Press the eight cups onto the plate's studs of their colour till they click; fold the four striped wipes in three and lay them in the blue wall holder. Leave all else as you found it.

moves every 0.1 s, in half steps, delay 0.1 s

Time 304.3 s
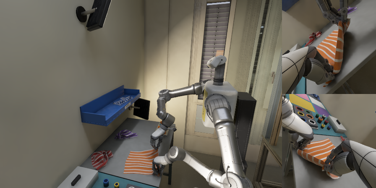C516 R529682511500600500409500459000t519550633i524566635m507559636r489558632e555608606 L529705474494600503590507456000t517457635i528447635m506447635r489449632e607649391

R504496505500504500500t502518492 L492482496500502500500t503475490
R503494508500504500500t502518492 L487468492500506500500t503475490
R503492509500506500500t502518492 L482458489500508500500t503475490
R503490509500506500500t502518492 L479452488500508500500t503475490
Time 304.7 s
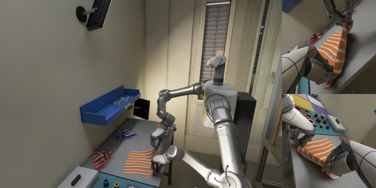C516 R529682511500600500408500461000t519550633i524566635m507559636r489558632e555608606 L527701473494600504588507454000t517457635i528447635m506447635r489449632e604646389

R503490508501506502500t502518492 L478450490500508500500t503475490
R501488508501506502500t502518492 L476450491498506501500t503475490
R499488509499506503500t502518492 L477450493500506500500t503475490
R499488509499506503500t502518492 L475450494500506500500t503475490
